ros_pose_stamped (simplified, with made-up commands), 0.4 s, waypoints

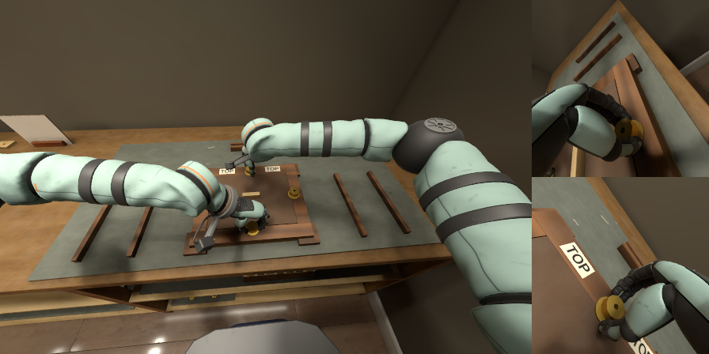R 582 -3 54, 0 -1 -100, 98 21 -1, 33, tips 12 16 105, 20 62 105, 6 62 105. L 384 -1 51, 0 2 -100, -25 97 2, 21, tips 16 -22 104, 20 -56 106, 5 -55 105. Base. Camera 185 -8 461, 66 -8 -75, -9 -100 2
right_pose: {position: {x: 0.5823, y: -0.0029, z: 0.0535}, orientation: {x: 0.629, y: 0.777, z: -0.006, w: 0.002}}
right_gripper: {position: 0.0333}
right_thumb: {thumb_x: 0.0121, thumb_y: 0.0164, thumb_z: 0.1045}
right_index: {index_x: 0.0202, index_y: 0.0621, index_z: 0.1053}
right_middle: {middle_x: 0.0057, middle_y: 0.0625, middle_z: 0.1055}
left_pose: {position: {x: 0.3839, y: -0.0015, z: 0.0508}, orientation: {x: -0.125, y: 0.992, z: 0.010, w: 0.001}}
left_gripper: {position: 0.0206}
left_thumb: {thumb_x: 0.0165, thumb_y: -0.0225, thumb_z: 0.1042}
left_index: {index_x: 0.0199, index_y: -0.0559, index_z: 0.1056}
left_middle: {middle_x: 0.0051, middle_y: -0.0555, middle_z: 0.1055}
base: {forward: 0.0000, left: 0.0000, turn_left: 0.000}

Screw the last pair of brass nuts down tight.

right_pose: {position: {x: 0.5834, y: -0.0033, z: 0.0530}, orientation: {x: 0.276, y: 0.961, z: -0.006, w: 0.000}}
right_gripper: {position: 0.0337}
right_thumb: {thumb_x: 0.0123, thumb_y: 0.0165, thumb_z: 0.1046}
right_index: {index_x: 0.0201, index_y: 0.0623, index_z: 0.1052}
right_middle: {middle_x: 0.0057, middle_y: 0.0626, middle_z: 0.1054}
left_pose: {position: {x: 0.3841, y: -0.0019, z: 0.0512}, orientation: {x: 0.327, y: 0.945, z: 0.002, w: -0.001}}
left_gripper: {position: 0.0056}
left_thumb: {thumb_x: 0.0101, thumb_y: -0.0307, thumb_z: 0.1023}
left_index: {index_x: 0.0199, index_y: -0.0501, index_z: 0.1044}
left_middle: {middle_x: 0.0051, middle_y: -0.0501, middle_z: 0.1034}
base: {forward: -0.0001, left: -0.0001, turn_left: 0.001}
